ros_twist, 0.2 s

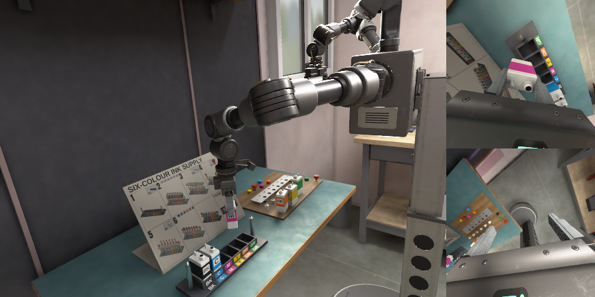R 420 -280 431, 0 0 -100, -42 -91 0, 110. L 400 561 151, 0 0 -100, -65 76 0, 51. Base. Camera -133 1209 606, 61 -74 -28, -78 -61 -10

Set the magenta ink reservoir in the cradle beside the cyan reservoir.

right_twist: {linear: {x: 0.000, y: 0.000, z: 0.000}, angular: {x: 0.00, y: 0.00, z: 0.00}}
right_gripper: {position: 0.110}
left_twist: {linear: {x: -0.064, y: 0.224, z: -0.003}, angular: {x: 0.00, y: 0.00, z: 1.54}}
left_gripper: {position: 0.043}
cmd_vel: {linear: {x: 0.000, y: 0.000}, angular: {z: 0.00}}
